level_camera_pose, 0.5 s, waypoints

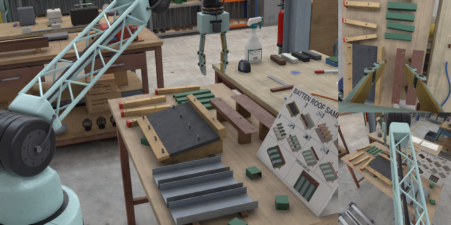R 160 568 1841, -1 100 -1, 97 1 23, 74. Base. Camera 816, -2 38 92, 100 6 0
R540642710499600499597501523074 B500500500

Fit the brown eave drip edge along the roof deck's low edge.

R547644715500600500596500527074
